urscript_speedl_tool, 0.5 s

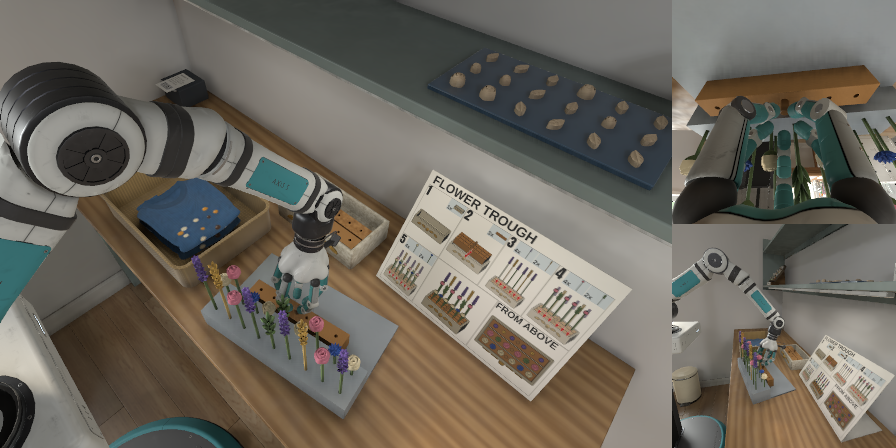R -70 752 431, -19 94 -29, -2 -30 -95, 27, tips 0 -22 146, 20 -6 147, 13 17 146, -12 17 146, -21 -7 147. Base. Camera 847, 1 76 65, 100 -2 0

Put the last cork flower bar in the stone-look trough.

speedl(in_tool([0.008, -0.012, 0.041, 0.00, 0.01, 0.00]), a=5)
rq_move(212)
set_thumb([0.000, 0.000, 0.000])
set_index([0.000, 0.000, 0.000])
set_middle([0.000, 0.000, 0.000])
set_ring([0.000, 0.000, 0.000])
set_little([0.000, 0.000, 0.000])
set_base([0.000, 0.000, 0.000])
